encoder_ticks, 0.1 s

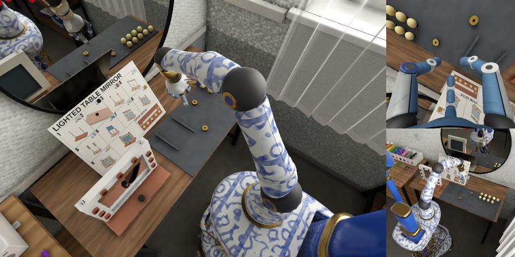R joints 11 33 -2 85 -15 62 -91, 555 -169 182, -4 -25 -97, 6 97 -25, 43, tips 0 -30 146, 26 15 147, -26 15 146. Torso joints 469. Base. Camera 171 277 905, 30 -41 -86, -80 -60 0
2170,2419,2028,3016,1872,2756,1007,43,0,-30,146,26,15,147,-26,15,146,469,0,0,2048

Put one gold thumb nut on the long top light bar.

2275,2510,2044,2939,1958,2744,950,43,0,-30,147,26,15,147,-26,15,147,469,0,0,2048
